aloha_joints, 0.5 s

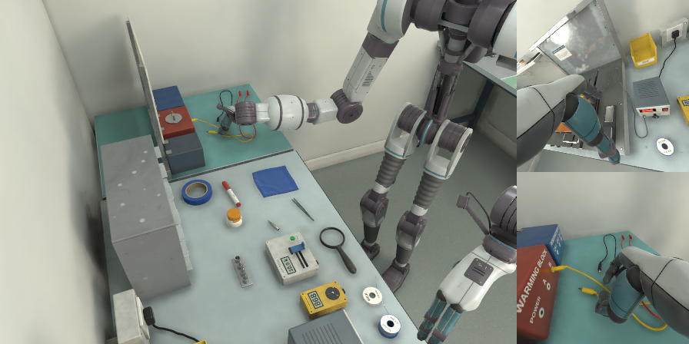R joints 8 12 27 97 -37 -94 123, 424 -705 29, 32 -44 -84, -82 -58 -1, 6, tips 24 39 133, 26 77 135, 9 54 93. L joints 45 38 -14 96 38 -87 14, 755 393 320, 0 0 -100, -100 0 0, 119, tips 21 13 152, 30 -130 154, 6 -130 154. Torso joints 568. Base. Camera 1286 408 1088, -51 -52 -69, -70 71 -2
[0.782, 0.671, -0.239, 1.674, 0.655, -1.524, 0.251, 1.00, 0.021, 0.013, 0.152, 0.030, -0.130, 0.154, 0.006, -0.130, 0.154, 0.143, 0.213, 0.479, 1.688, -0.643, -1.637, 2.145, 0.05, 0.024, 0.039, 0.133, 0.026, 0.077, 0.135, 0.009, 0.054, 0.093, 0.568, 0.000, 0.000, 0.000]

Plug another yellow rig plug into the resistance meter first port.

[0.783, 0.670, -0.239, 1.672, 0.654, -1.524, 0.251, 1.00, 0.021, 0.013, 0.152, 0.030, -0.130, 0.154, 0.006, -0.130, 0.154, 0.174, 0.225, 0.482, 1.628, -0.649, -1.621, 2.160, 0.05, 0.024, 0.039, 0.133, 0.026, 0.077, 0.135, 0.009, 0.055, 0.092, 0.568, 0.000, 0.000, 0.000]
